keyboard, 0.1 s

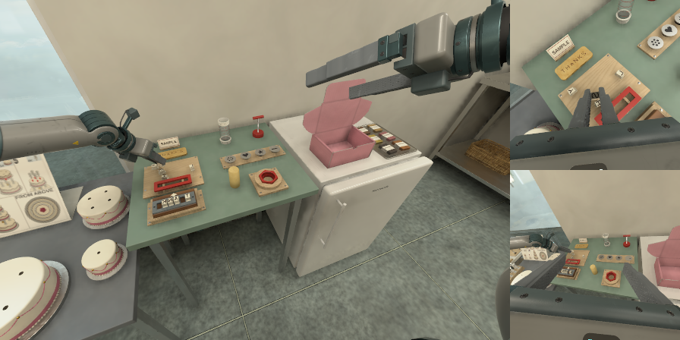R 155 142 393, -59 50 63, 81 35 47, 128. L -352 480 579, 13 84 53, 97 0 -24, 18. Base. Camera 575, 0 67 74, 100 0 0

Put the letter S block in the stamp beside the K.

L> d3 s13 e4 x3
